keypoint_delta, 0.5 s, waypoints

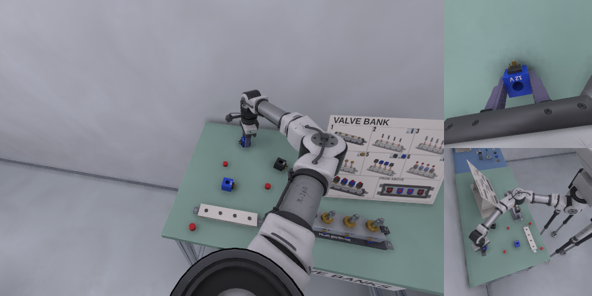R 113 594 614, 0 100 -1, -17 1 99, 38. Base. Camera 614, 0 72 69, 100 0 0

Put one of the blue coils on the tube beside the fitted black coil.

R517453459507500512495500489 B500500500
